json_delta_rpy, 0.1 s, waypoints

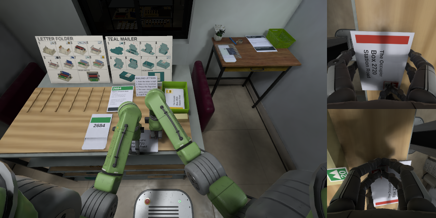R 419 36 45, -14 1 -99, -99 -1 14, 0, tips 19 -6 146, 18 7 146, -18 6 146, -18 -7 146. L 391 145 34, -1 7 -100, 100 1 -1, 115, tips 18 66 147, 18 -65 147, -18 -65 147, -18 66 147. Base. Head 0 55. Camera 104 1 726, 57 0 -82, 0 -100 0

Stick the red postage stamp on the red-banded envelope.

{"right": {"position": {"x": -1.4, "y": 0.5, "z": -12.1}, "rotation": {"roll": -0.8, "pitch": 5.4, "yaw": 0.1}, "thumb": {"thumb_x": 0.0, "thumb_y": 2.1, "thumb_z": -0.9}, "index": {"index_x": 0.0, "index_y": -3.4, "index_z": -1.6}, "middle": {"middle_x": 0.0, "middle_y": -3.6, "middle_z": -1.5}, "ring": {"ring_x": 0.0, "ring_y": 4.0, "ring_z": -1.5}}, "left": {"position": {"x": 0.5, "y": 0.2, "z": 0.3}, "rotation": {"roll": -0.1, "pitch": 0.0, "yaw": 0.3}, "grip": 0.79, "thumb": {"thumb_x": 0.1, "thumb_y": -13.7, "thumb_z": 2.7}, "index": {"index_x": 0.0, "index_y": 24.9, "index_z": 3.0}, "middle": {"middle_x": 0.0, "middle_y": 24.0, "middle_z": 3.0}, "ring": {"ring_x": 0.0, "ring_y": -25.3, "ring_z": 3.0}}, "base": {"forward": 0.0, "left": -0.1, "turn_left": 0.0}, "head": {"pan": -0.6, "tilt": 0.0}}
